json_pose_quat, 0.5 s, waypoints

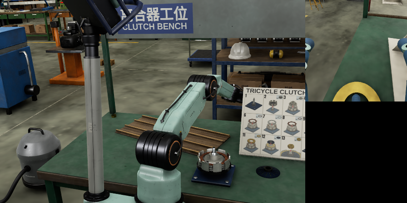R 694 -353 107, 23 -90 -37, -89 -4 -46, 142, tips 0 -82 147, 71 41 147, -71 41 147. Base. Camera -992 -373 772, 87 35 -34, 35 -93 -7
{"arm": {"position": [0.694, -0.353, 0.107], "rotation": [0.217, 0.502, -0.658, 0.517], "gripper": 0.142, "thumb": [0.000, -0.082, 0.147], "index": [0.071, 0.041, 0.147], "middle": [-0.071, 0.041, 0.147]}, "base": [0.000, 0.000, 0.000]}

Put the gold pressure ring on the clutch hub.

{"arm": {"position": [0.693, -0.345, 0.088], "rotation": [0.217, 0.502, -0.665, 0.508], "index": [0.070, 0.041, 0.147], "middle": [-0.070, 0.041, 0.147]}}
